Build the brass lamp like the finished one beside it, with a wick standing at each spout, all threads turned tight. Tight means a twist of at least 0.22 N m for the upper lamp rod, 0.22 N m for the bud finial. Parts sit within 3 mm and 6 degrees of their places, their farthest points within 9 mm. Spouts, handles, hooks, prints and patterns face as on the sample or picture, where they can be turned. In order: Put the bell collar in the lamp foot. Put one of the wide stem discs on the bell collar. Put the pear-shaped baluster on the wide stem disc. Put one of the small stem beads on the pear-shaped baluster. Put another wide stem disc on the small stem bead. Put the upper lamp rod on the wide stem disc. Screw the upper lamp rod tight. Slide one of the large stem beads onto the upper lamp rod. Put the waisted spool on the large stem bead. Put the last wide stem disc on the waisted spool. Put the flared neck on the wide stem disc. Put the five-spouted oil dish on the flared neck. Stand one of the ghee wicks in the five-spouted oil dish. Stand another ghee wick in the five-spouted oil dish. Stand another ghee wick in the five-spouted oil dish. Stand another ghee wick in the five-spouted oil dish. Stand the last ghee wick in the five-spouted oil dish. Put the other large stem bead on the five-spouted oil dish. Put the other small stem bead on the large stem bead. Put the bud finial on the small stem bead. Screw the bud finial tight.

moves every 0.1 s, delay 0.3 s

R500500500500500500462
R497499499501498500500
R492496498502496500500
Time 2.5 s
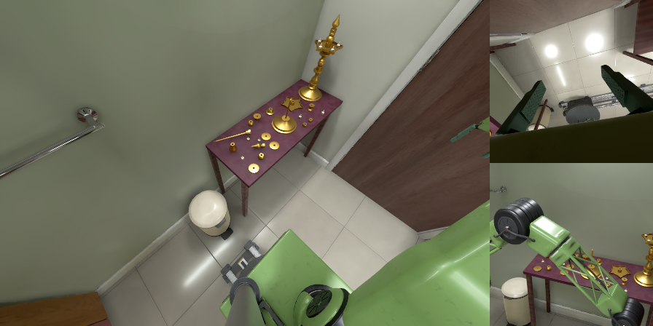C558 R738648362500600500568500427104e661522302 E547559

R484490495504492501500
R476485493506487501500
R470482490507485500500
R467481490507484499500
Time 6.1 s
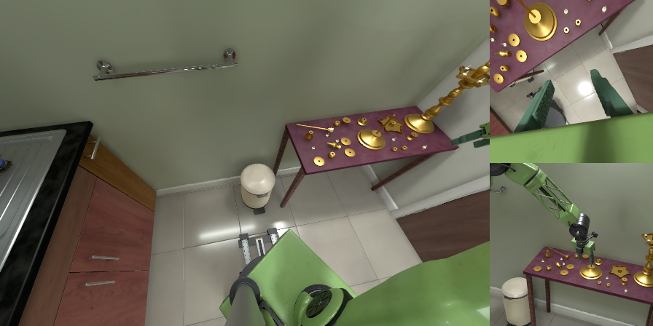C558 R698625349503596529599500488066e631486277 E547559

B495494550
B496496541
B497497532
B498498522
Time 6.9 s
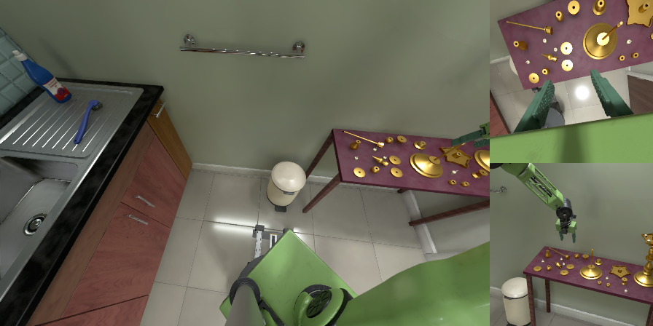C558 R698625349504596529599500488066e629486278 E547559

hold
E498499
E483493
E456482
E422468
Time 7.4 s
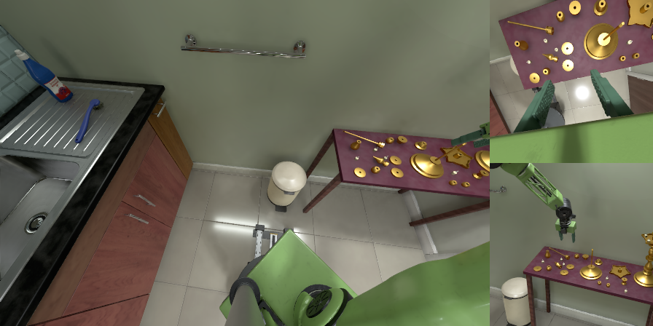C558 R698625349503596529599500488066e629486278 E547559

E392455
E371446
E365444
E373447
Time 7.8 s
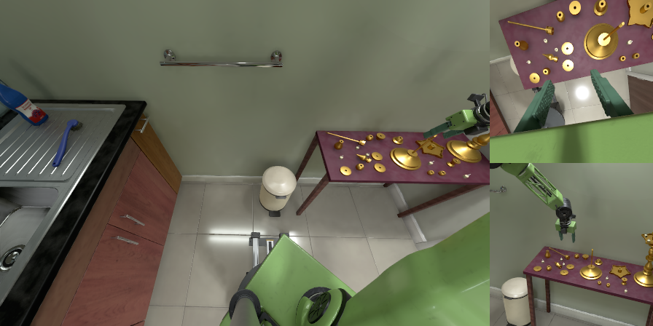C554 R678626377499596529600500504066e621487297 E538555

E395456
E428470
hold
hold
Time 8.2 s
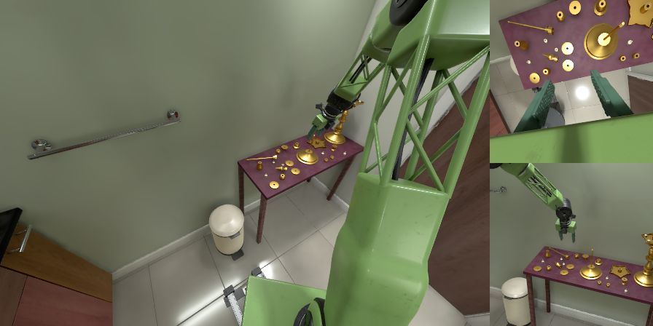C541 R574630448483596524583500556066e568491349 E506541

hold
hold
hold
hold
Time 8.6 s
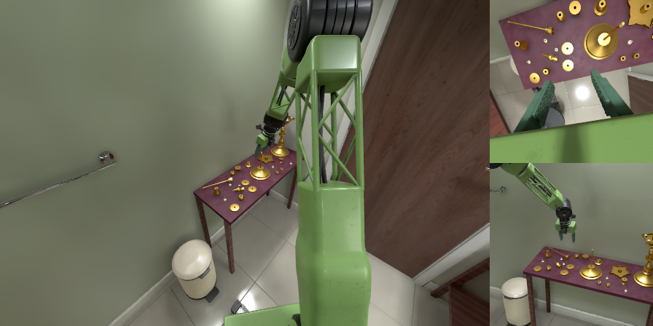C535 R519632458478596519566500575066e538493361 E492536

hold
R500500508500499500500
R500501518501498501500
R500503530502496502500
R501503540502494503500
R501506548503493504500
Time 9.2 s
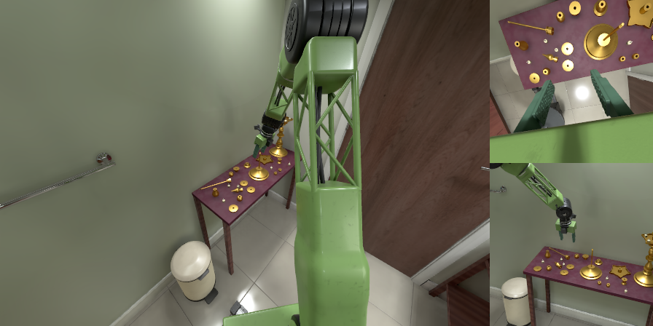C535 R518632460478596519565500576066e537493362 E491535

R502509551503493504500
R503511550504493505500
R505514550504493505500
R506517548504493505500
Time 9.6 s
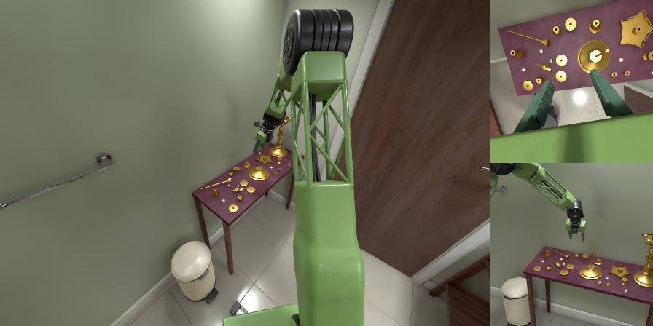C535 R518634476472594520559500581066e539502374 E491535

R507521547504492505500
R506526544504492505500
R502531540503492505500
R495536533503490506500
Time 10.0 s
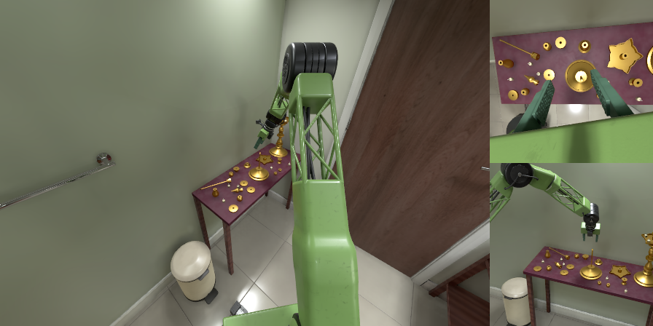C535 R520639498463591521550500587066e543516390 E491535

R490541527503489506500
R483543520502488507500
R478543514502488507500
R475544509502489507500
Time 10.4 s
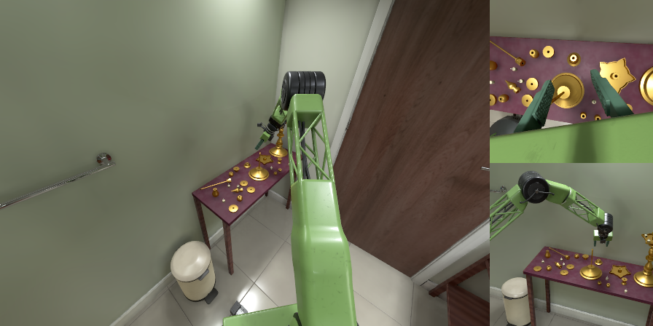C535 R521653515454587518537500593066e547536406 E491535

R473541505501489507500
R474538503501490507500
R477532501501491506500
R483522500501494504500
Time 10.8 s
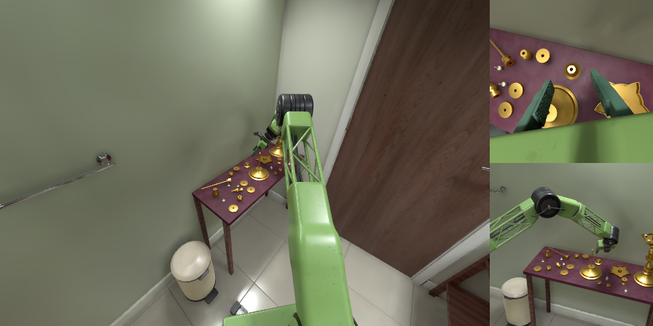C535 R512672522443581511519500598066e546556419 E491535

R489515499501497502500
R495506499501498501500
R498502500500499501500
hold
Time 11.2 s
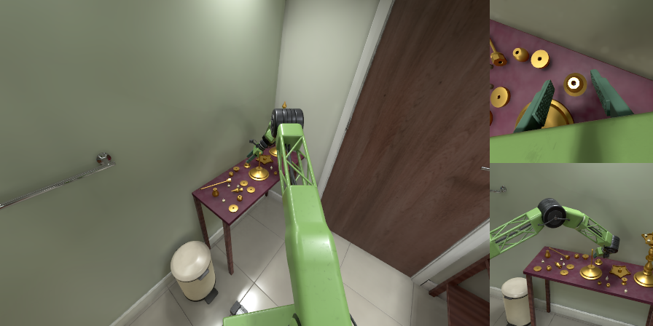C535 R502686523435576504506500600066e543571426 E491535

hold
R501506500
R501513500
R501520500500501499500
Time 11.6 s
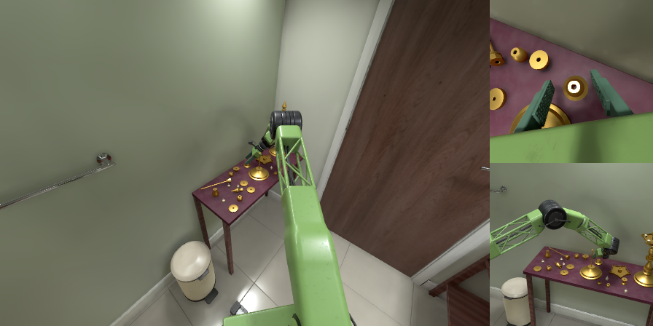C535 R500688523434575503504500600066e542573427 E491535

R501521499
R501518499
R501513500
R500506500
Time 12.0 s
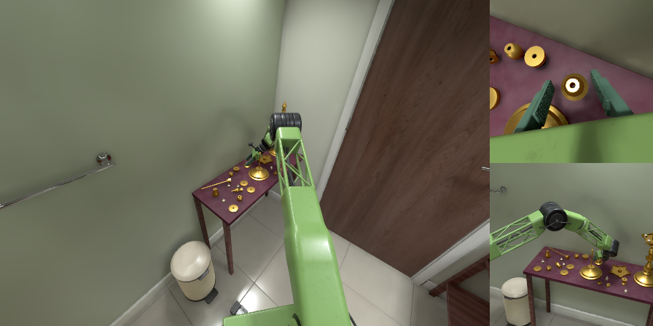C535 R501693523434575503505500600066e542576428 E491535

hold
hold
R500501500500500500460
R500501500500500500460
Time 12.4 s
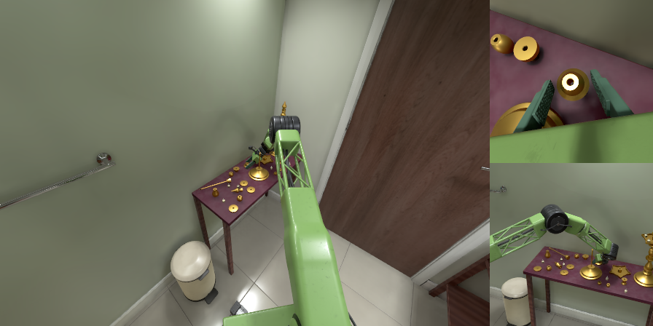C535 R501698523435575504505500600066e542579429 E491535

R500501500500500500460
R500499500500500500460
R500499500500500500490
R500499500500500500490
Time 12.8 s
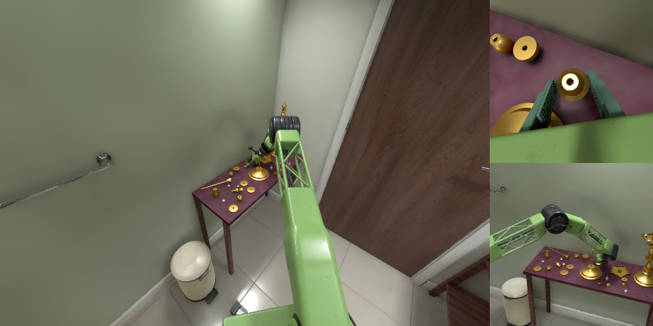C535 R501699523434575503505500600053e542579429 E491535

R500499500500500500490
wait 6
R501498500
hold
hold
hold
R501490500
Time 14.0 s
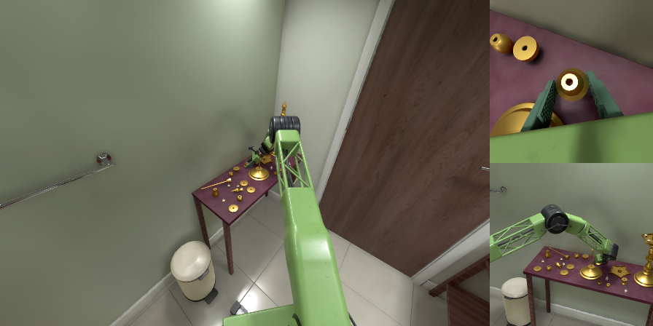C535 R501699523435576503505500600053e542579429 E491535

R502480501
R505465502502500500500
R510455504503500500500
R514447503504500500500
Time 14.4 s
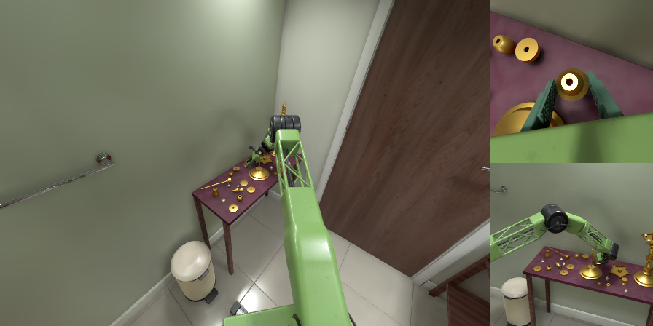C535 R501696523435576503505500600053e542578429 E491535

R516447502504500500500
R517448497504499501500
R519449491
R520452481501500500500
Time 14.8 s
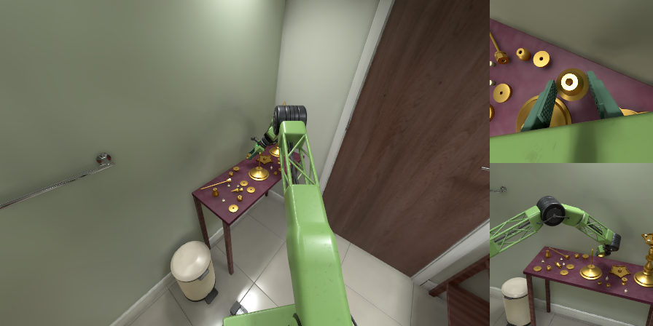C535 R506676524435576507505495600053e545566424 E491535

R520456473499500500500
R519464464497500500500
R518474460496500500500
R514483461495500500500
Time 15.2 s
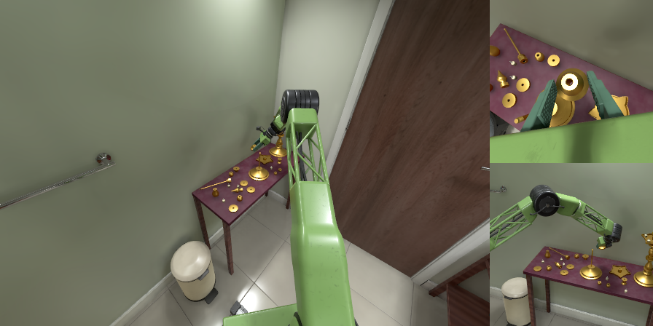C535 R514655518435575509505492600053e550549415 E491535

R510493468495499500500
R506504480
R503509490498500501500
R501508496
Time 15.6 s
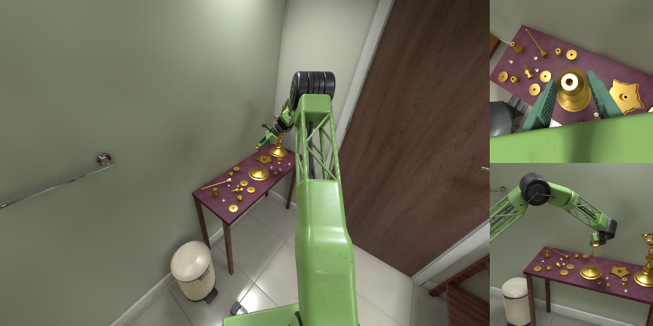C535 R521645502435576505505498600053e554533404 E491535

hold
hold
hold
hold
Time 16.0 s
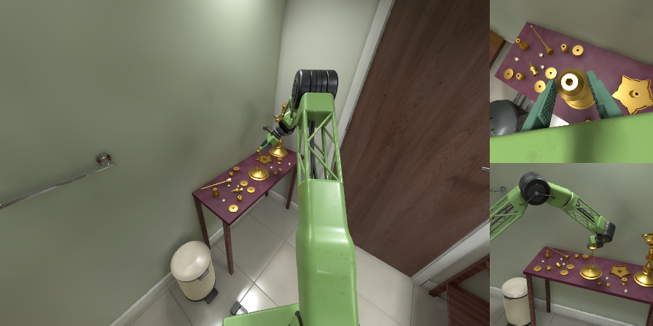C535 R522648497434575503505500600053e555532403 E491535

hold
hold
R500499500
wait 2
R500500500
R500503500
R500504500
R500504500
R500503499
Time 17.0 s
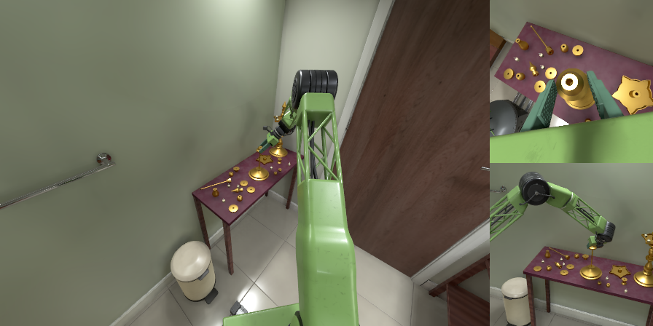C535 R522648498434575503505500600053e555532403 E491535

R500504500
R500503500
R501504500
R501503500
